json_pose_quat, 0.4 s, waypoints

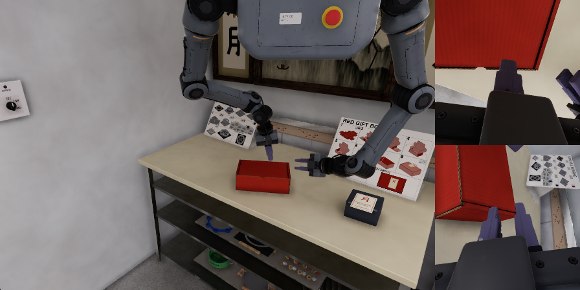R 336 -108 947, 69 65 -31, 45 -5 89, 22. L 370 15 965, 4 -22 -98, -14 -97 21, 0. Base. Camera -838 150 1533, 92 8 -39, 8 -100 -2
{"right": {"position": [0.336, -0.108, 0.947], "rotation": [0.132, 0.446, 0.677, 0.570], "gripper": 0.022}, "left": {"position": [0.370, 0.015, 0.965], "rotation": [0.107, 0.992, -0.065, 0.028], "gripper": 0.000}, "base": [0.000, 0.000, 0.000]}

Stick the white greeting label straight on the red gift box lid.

{"right": {"position": [0.335, -0.107, 0.947]}, "left": {"position": [0.370, 0.015, 0.964]}, "base": [0.021, 0.014, -0.129]}
